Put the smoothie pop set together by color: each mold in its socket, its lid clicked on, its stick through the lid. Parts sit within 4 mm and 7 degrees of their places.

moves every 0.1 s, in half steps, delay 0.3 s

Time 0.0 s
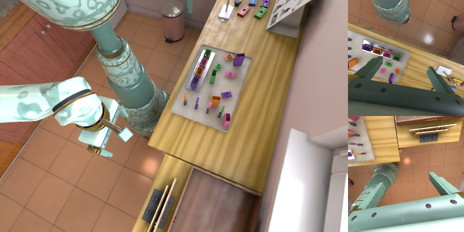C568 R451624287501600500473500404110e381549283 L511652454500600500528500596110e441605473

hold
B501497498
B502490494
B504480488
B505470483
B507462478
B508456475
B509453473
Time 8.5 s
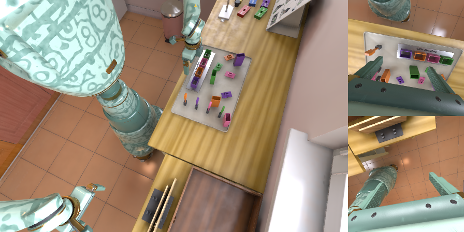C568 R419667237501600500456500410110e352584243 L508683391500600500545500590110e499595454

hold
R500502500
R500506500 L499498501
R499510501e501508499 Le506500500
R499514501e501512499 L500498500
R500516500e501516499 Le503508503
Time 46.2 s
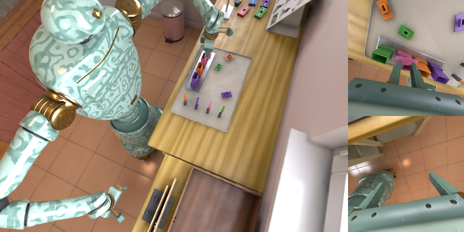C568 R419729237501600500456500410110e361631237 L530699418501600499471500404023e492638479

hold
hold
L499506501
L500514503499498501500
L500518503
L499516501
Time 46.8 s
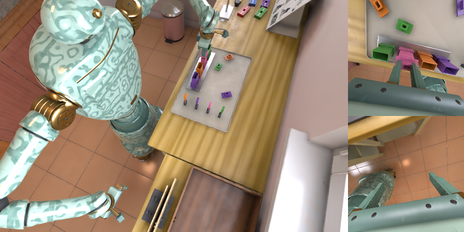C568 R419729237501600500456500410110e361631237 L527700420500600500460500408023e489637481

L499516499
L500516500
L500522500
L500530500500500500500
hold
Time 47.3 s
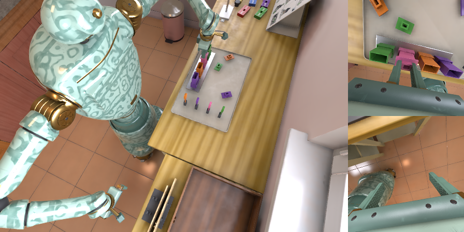C568 R419729237501600500456500410110e361631237 L527703421500600500461500408023e489637481

hold
L499514501
L499502501499500501511
L500498500
L500498500500500500500
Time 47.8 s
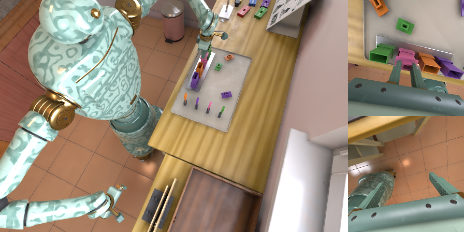C568 R419729237501600500456500410110e361632237 L527704421501600500461500408023e489637481

hold
L501496499
L514482497500502500500
L534470497500506500505
L566492492500510500500e533502474
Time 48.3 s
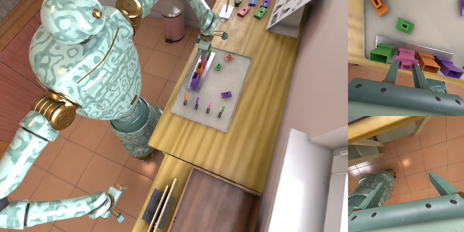C568 R419729237501600500456500410110e361631237 L527704420500600500461500408034e489637481

L589528488500512500500e549514458
L587564487500514500500e549530452
L566586492500514500500
L540582496500510497500
L516566498500508497500
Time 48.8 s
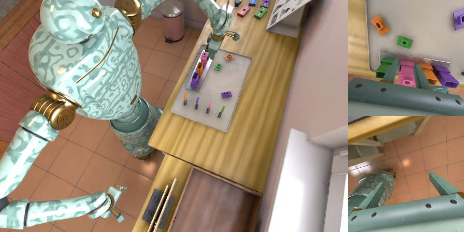C568 R419729237501600500456500410110e361631237 L539703419500600499455499411039e496639476

L503538500
L500514500
hold
hold
L499518501501500499500
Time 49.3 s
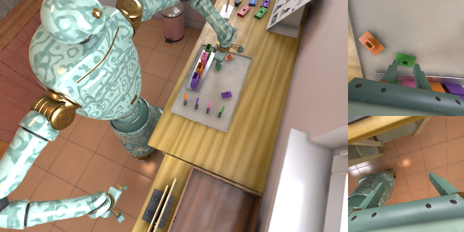C568 R419729237501600500456500410110e361631237 L549720417499600500448499415039e502646468

L499534504
L499530504
L500514503
L500504500
hold
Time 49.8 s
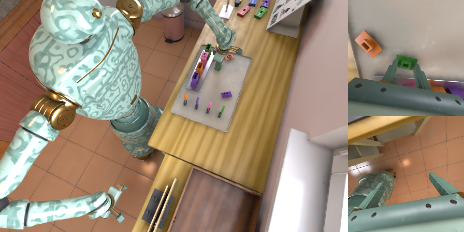C568 R419729237501600500456500410110e361632237 L549725418500600500448500415039e502648468

hold
L500500500500502500478
hold
hold
hold
L499498501
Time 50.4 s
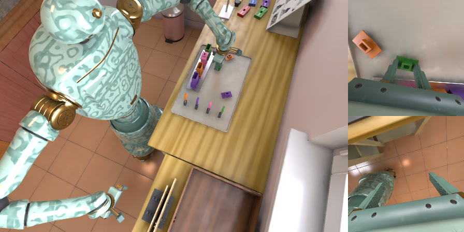C568 R419729237501600500456500410110e361632237 L549726418500600500447500415030e502648468

L499478501500498500493
L499450501500496500504
L494420506500492500500
L488404513500490500500
L476404527500490500500
L464414543501490501500
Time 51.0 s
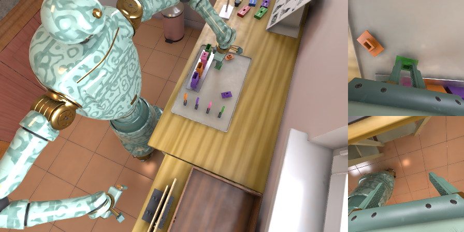C568 R419729237501600500456500410110e361632237 L549721418500600500448500415023e501647469

L447442560500490503500
L439470569500490503500
L446494562500492500500
L461510543
L481512523500498503500
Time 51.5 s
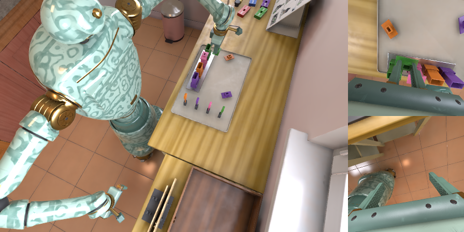C568 R419729237501600500456500410110e361632237 L541699427501600500456500410023e492637479

L493504510
L499500501
hold
hold
hold
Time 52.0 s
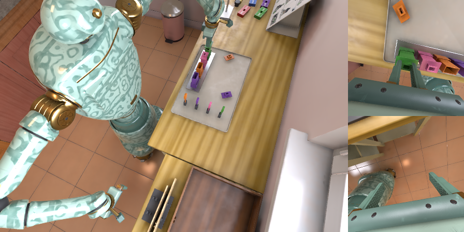C568 R419729237501600500456500410110e361632237 L533700436500600500460500408023e482634486

L497504500
L497510500500498497500
L497516500
L497518500
L500516500
L500516500
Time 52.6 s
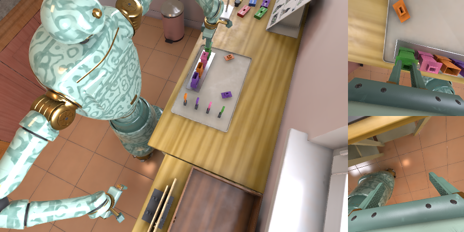C568 R419729237501600500456500410110e361632237 L533701436501600500460501408023e482634486

L499520501
L499526501
L499526501
hold
hold
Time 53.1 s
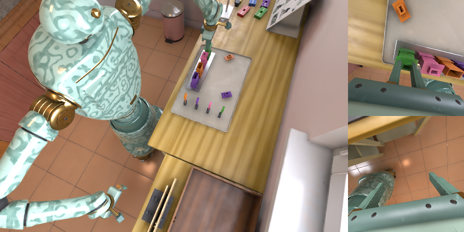C568 R419729237501600500456500410110e361632237 L533703436502600500461501408023e482634486

L499512501
L499502501500500503511
L500500500
L499500499500500500500
hold
L500498500
L510484498500492500500
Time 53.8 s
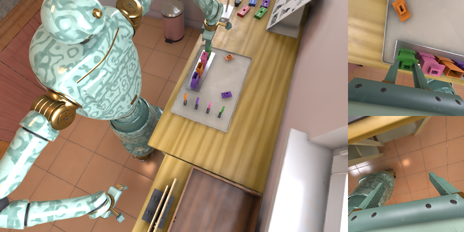C568 R419729237501600500456500410110e361632237 L533704436501600500460500408034e482634486

L523472500500482500497
L541490498500472500500
L558518497500466500497
L565538496500462500500
L567556503503462500500
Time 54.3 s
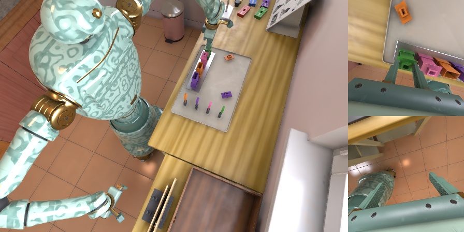C568 R419729237501600500456500410110e361631237 L535701436501600500466501406032e483634485

L568562502501462499500e545522462
L562546499503462497500e543514461
L559540496501460496500e539522460
L561544497500462497500e539526457
L554542499500466500500
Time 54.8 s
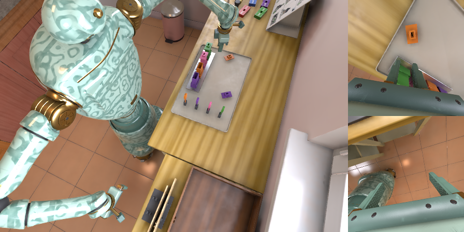C568 R420729237501600500456500410110e361632237 L551710435499600500499500400029e494640477

L545532499501472499500
L524518498500484497500
L508506500
hold
L500498500501500499500
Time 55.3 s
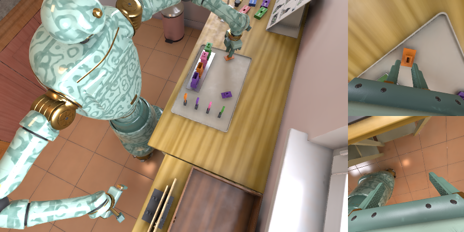C568 R420729237501600500456500410110e361632237 L565720434499600500531500405029e504645466

hold
hold
L499516499499500501500
L497532497499502501500
L497528497
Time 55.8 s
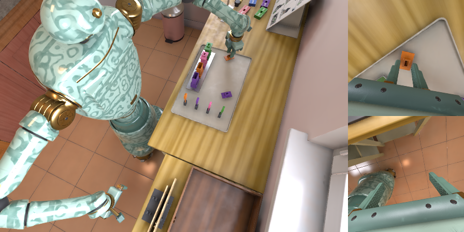C568 R419729237501600500456500410110e361632237 L567721434500600501533500405029e504646465

L499512499
L499502501
hold
hold
L500500500500500500482
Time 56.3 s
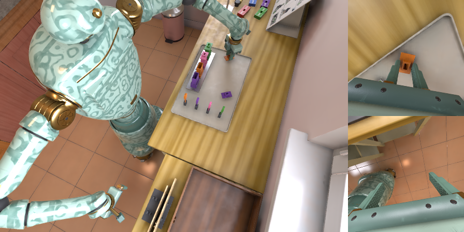C568 R419729237501600500456500410110e361632237 L566726434500600500532500405029e505648464

hold
hold
hold
L500494500500498500494
L496474499500492500500
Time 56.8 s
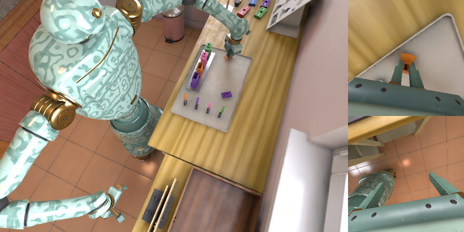C568 R419729237501600500456500410110e361632237 L566726434500600500532500405016e505648464

L491448495500484500500
L474426484500474500500
L454416473500466500500
L434422462499464501500
L423436453499462501500
L414448448500462503500
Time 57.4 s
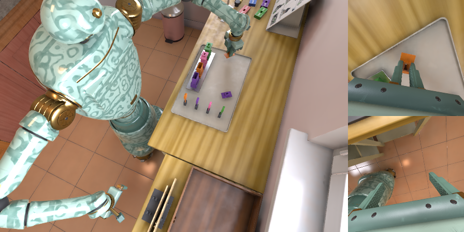C568 R419729237501600500456500410110e361632237 L564716432500600500542500409016e503644467

L408456445500462503500
L407462444500462503500
L407466444499462501500
L406476442499462501500
L410490444500462503500
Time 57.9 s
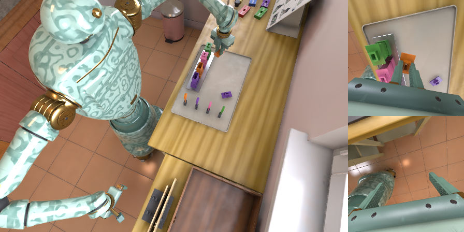C568 R419729237501600500456500410110e361632237 L544700420501600500570499429016e497638475

L433514457500470503500
L460532475499478501500
L481528490499488501500
hold
hold
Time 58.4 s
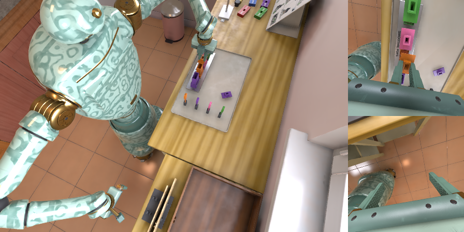C568 R419729237501600500456500410110e361632237 L522696406501600500589499455016e497637474

hold
L501508499501498499500
L504516496
L503518497
L501516499e503498497
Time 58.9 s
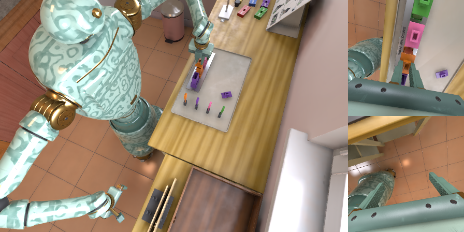C568 R419729237501600500456500410110e361632237 L519699405500600500592500460016e498638474

L499516501
L500516500
L499520501
L499528501
L499528501
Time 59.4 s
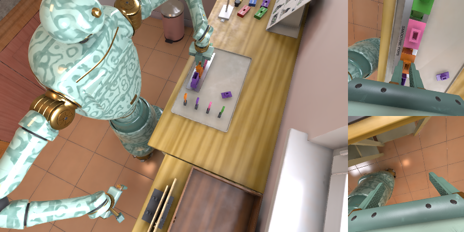C568 R419729237501600500456500410110e360632237 L520703405501600500592499461016e499639473

L499528501
hold
hold
L499514501
L499502501501500501511
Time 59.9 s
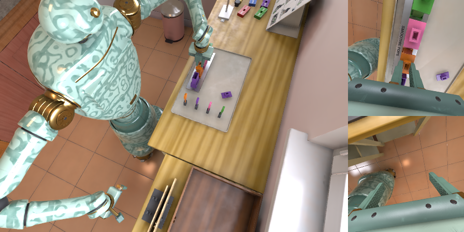C568 R419729237501600500456500410110e360632237 L520704404501600500592499461016e499639473

L501500501
L500500500500500500500
L499500501
L500496500
L507480496500504500500
L515466487500512500500
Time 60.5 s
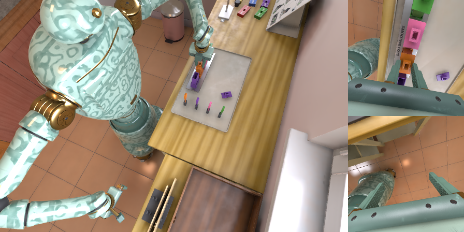C568 R419729237501600500456500410110e360632237 L520704404501600500592499461027e499639473

L531480471500524500500
L543502458500534500500
L550520451500538500500
L550526451500538500500
L549530452500540500500
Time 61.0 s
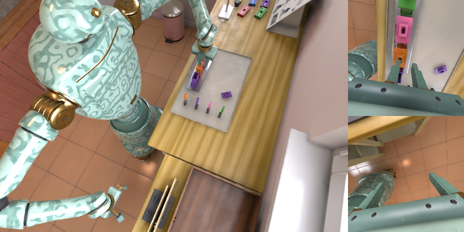C568 R419729237501600500456500410110e360632237 L525700400501600500587499450027e502638470

L549530455500540500500
L550530454499538499500
L550530454499538499500
L549530452499540499500
L547530454499540499500
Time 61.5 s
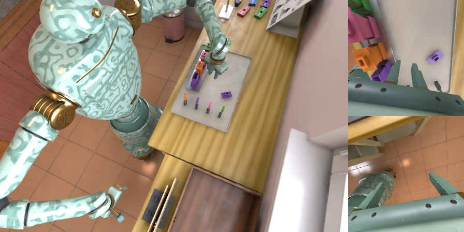C568 R419729237501600500456500410110e360632237 L538707388499600501563501423027e511644455

L549530455500538497500e519518437
L547532457501538499500
L539534462500534500500
L529534473499526499500
L515522487
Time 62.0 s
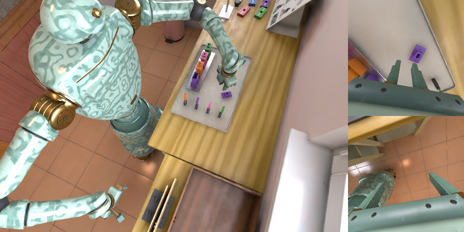C568 R419729237501600500456500410110e360632237 L551715375500600501533501405027e516650440

L506508497500504497500
hold
hold
L500518503497500500500
L500532503
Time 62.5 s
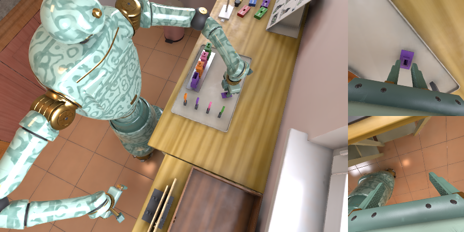C568 R419729237501600500456500410110e361632237 L556721370500600501517501402027e518654430

L500528503
L500512500
L500504500
hold
hold
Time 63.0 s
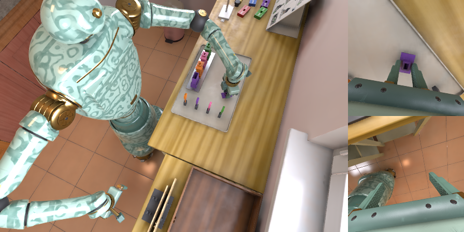C568 R419729237501600500456500410110e361632237 L556725371500600499517500402027e517656430

L499500501500502500483
hold
hold
hold
L500496500500498500500
L496478501500490500500
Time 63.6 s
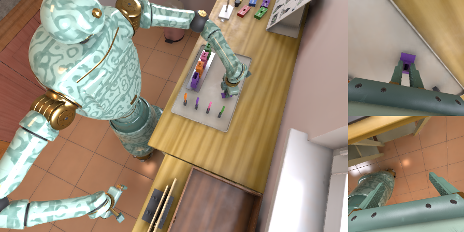C568 R419729237501600500456500410110e361632237 L556726371500600499517499401017e517657430

L490456504500480500500
L476444510500472500500
L464444515500466500500
L451452522501464501500
L445458525501462501500
L440464525500462503500
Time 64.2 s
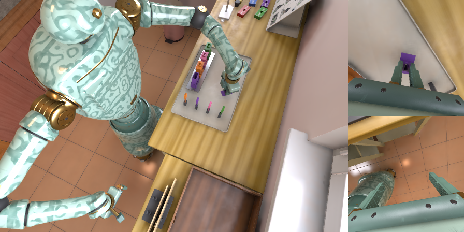C568 R419729237501600500456500410110e361632237 L554719372501600499529499404016e517653434

L437468525500462503500
L435472527501464501500
L435472527500464500500
L435474527499462501500
L435474527500462503500
